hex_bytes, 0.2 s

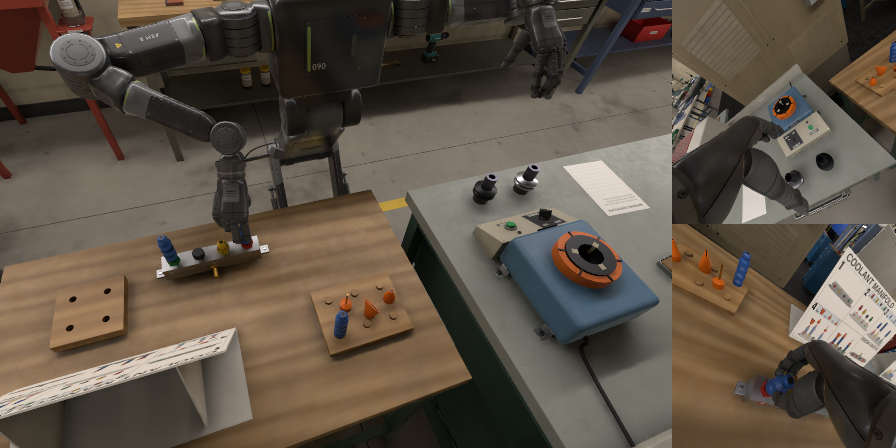R -178 706 530, 0 100 0, 7 0 -100, 18, tips 14 29 124, 24 62 125, 5 63 125, -10 43 56, -22 42 51. L 439 416 769, 0 100 0, -33 0 95, 96, tips 15 12 123, 21 -106 124, 4 -106 125, -13 -107 122, -28 -104 102. Base. Camera 1640, 4 78 62, 100 -6 0

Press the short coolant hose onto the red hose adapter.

8057FE812800800800F187EC73683581385B820800862828800800800800800800800800800800800800000800800800800800800800800800800800800800800800800800800
